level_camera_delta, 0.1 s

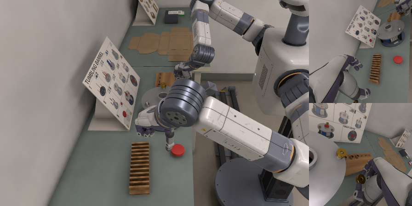R 98 664 947, 0 100 0, -60 0 80, 12, tips 17 27 107, 17 65 108, 7 44 64, -10 41 57, -22 41 52. L -13 486 441, 1 100 0, 63 -1 -77, 63, tips 15 -8 124, 23 -86 126, 6 -85 126, -10 -41 66, -22 -39 59. Base. Camera 771, -3 63 77, 100 5 0

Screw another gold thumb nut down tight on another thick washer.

R493479452500481500488t501506498i501493496m500501499r499501499l500501499 L500500500500500500501t500501500i500500500m500500500r500500500l500500500
